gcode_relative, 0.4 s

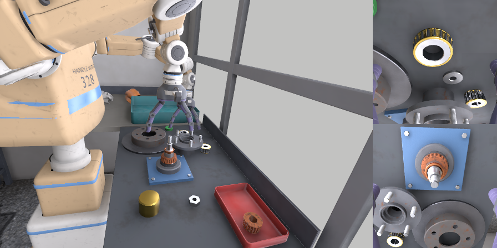R 344 -92 172, 0 0 -100, -100 0 0, 126, tips 0 -73 147, 0 73 147. L 470 189 51, -7 -34 -94, 98 -20 0, 126, tips 0 73 146, 0 -72 147. Base. Camera 237 -662 427, 25 89 -38, 97 -24 8

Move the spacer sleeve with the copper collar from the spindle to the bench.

T1 G91 G1 X0.1 Y0.8 Z-13.6 A0.0 B0.0 C0.0 S95.3
T1 M100 (thumb) 0.0 12.3 0.4
T1 M100 (index) 0.0 -16.1 0.4
T2 G91 G1 X-0.5 Y-0.7 Z-4.4 A0.0 B0.0 C0.0 S97.3
T2 M100 (thumb) 0.0 -12.2 -0.7
T2 M100 (index) 0.0 14.6 -0.7
